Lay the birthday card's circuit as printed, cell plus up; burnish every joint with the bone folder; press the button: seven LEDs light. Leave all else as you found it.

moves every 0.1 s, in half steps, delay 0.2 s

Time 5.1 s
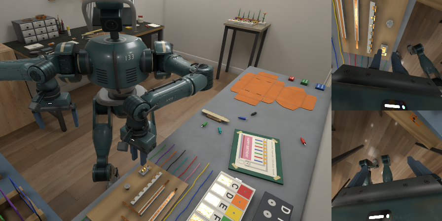C535 R405630406500600500401500488110e334587430 L480642376500600500420500560028e534588428

L500500500
hold
hold
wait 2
L504510502
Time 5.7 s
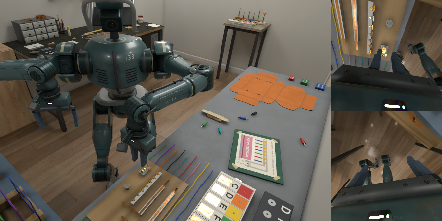C535 R405630406500600500401500488110e334587430 L480643376500600500421500562028e534589428

L508522504
L514534504500498500500
L515538506497498500500
L512534506
L508528504e508506504
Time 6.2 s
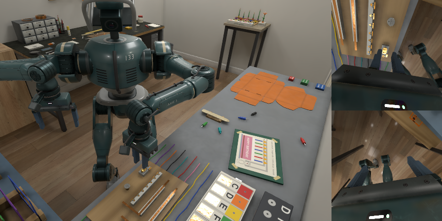C535 R405629406500600500401500488110e334587430 L482647377500600500421500561028e536591429

L503522500
L503516500
L500510500
L500504500
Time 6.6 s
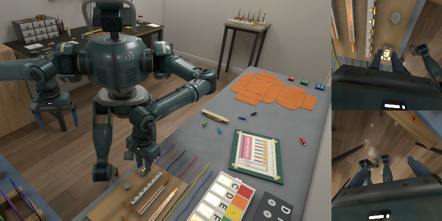C535 R405630406500600500401500488110e334587430 L484653378500600499421501561028e538593429

hold
L500500500500500500497
hold
L500500500500500500497
